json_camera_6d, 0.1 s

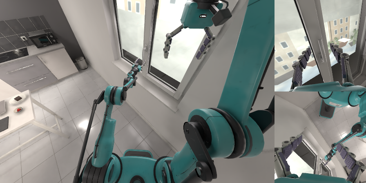R 178 -136 368, 0 64 77, -100 -4 3, 116. L 47 -340 1007, 40 -74 54, -92 -31 25, 70. Camera 1975, 0 -64 -77
{"right": {"position": [0.178, -0.136, 0.368], "rotation": [-0.055, 0.767, -0.639, -0.999, -0.042, 0.035], "gripper": 0.116}, "left": {"position": [0.047, -0.340, 1.007], "rotation": [0.024, 0.594, 0.804, -0.917, -0.307, 0.254], "gripper": 0.070}}

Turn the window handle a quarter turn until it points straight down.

{"right": {"position": [0.176, -0.137, 0.369], "rotation": [-0.053, 0.768, -0.638, -0.999, -0.040, 0.035], "gripper": 0.116}, "left": {"position": [0.024, -0.302, 0.979], "rotation": [0.022, 0.596, 0.803, -0.917, -0.309, 0.254], "gripper": 0.070}}
